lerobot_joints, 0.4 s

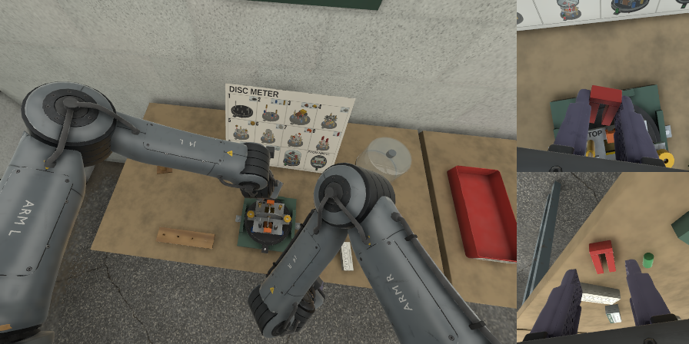R joints 80 -18 -147 120 -79 -31 -77, 234 -156 65, 35 -36 -87, 71 70 0, 46. L joints 92 12 -121 100 -50 -24 -24, 484 7 148, 35 -13 -93, -33 -94 0, 27. Torso joints 547. Base. Head 7 66. Camera 219 7 837, 40 5 -91, 12 -99 0
{"right_j1.pos": 79.8, "right_j2.pos": -17.7, "right_j3.pos": -146.7, "right_j4.pos": 119.7, "right_j5.pos": -79.3, "right_j6.pos": -30.6, "right_j7.pos": -77.3, "right_grip.pos": 49, "left_j1.pos": 91.9, "left_j2.pos": 11.5, "left_j3.pos": -121.2, "left_j4.pos": 99.9, "left_j5.pos": -50.2, "left_j6.pos": -23.6, "left_j7.pos": -24.2, "left_grip.pos": 29, "t1.pos": 546.8, "forward.pos": 0.0, "left.pos": 0.0, "turn_left.pos": 0.0, "pan.pos": 7.0, "tilt.pos": 66.0}

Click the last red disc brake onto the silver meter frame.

{"right_j1.pos": 79.7, "right_j2.pos": -17.7, "right_j3.pos": -146.9, "right_j4.pos": 119.5, "right_j5.pos": -79.2, "right_j6.pos": -30.7, "right_j7.pos": -77.4, "right_grip.pos": 49, "left_j1.pos": 95.8, "left_j2.pos": 30.7, "left_j3.pos": -135.4, "left_j4.pos": 116.8, "left_j5.pos": -7.6, "left_j6.pos": -24.7, "left_j7.pos": -79.9, "left_grip.pos": 19, "t1.pos": 548.0, "forward.pos": 0.0, "left.pos": 0.0, "turn_left.pos": 0.0, "pan.pos": 7.0, "tilt.pos": 66.0}
